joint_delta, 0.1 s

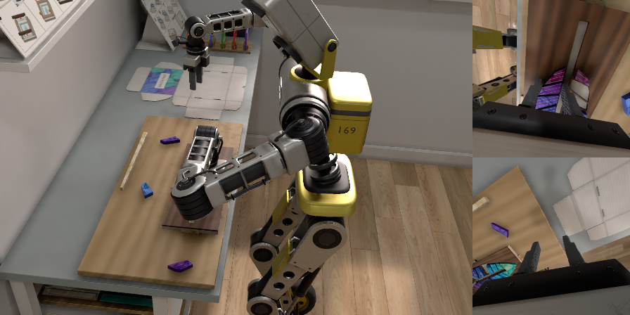R joints 102 80 -105 106 92 -87 -137, 389 -402 169, 0 0 -100, -29 -96 0, 45. L joints 70 28 -96 120 -113 86 -2, 304 59 51, 0 1 -100, 100 -10 0, 39. Torso joints 428. Base. Camera 180 1257 1097, 3 -80 -60, -100 -6 3

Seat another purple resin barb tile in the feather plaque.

L506501506505508506502511 B500500500
